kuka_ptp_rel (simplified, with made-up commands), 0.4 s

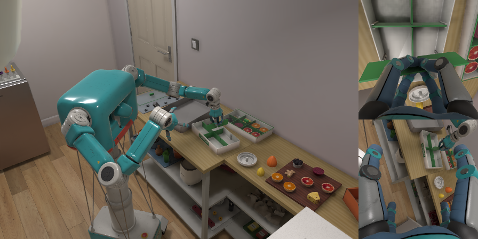R joints 58 44 -22 106 104 -85 67, 426 -95 410, -4 77 -64, 100 3 -4, 126, tips 0 -73 123, 72 0 123, 0 72 123, -72 0 123. L joints 45 40 -27 74 -136 97 112, 563 374 131, 13 11 -98, -1 99 11, 1, tips 0 7 122, 7 0 122, 0 -8 122, -7 0 122. Torso joints 525. Base. Camera 804 -1185 1172, -25 80 -54, 96 28 -3

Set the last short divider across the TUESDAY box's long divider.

L: PTP_REL {A1 4.40, A2 -5.91, A3 -3.16, A4 -11.49, A5 -2.21, A6 -5.93, A7 -2.06}
L: GRIP(0.0)
L: SET_thumb({thumb_x 0.0, thumb_y 1.0, thumb_z 0.6})
L: SET_index({index_x -0.3, index_y 0.0, index_z -1.1})
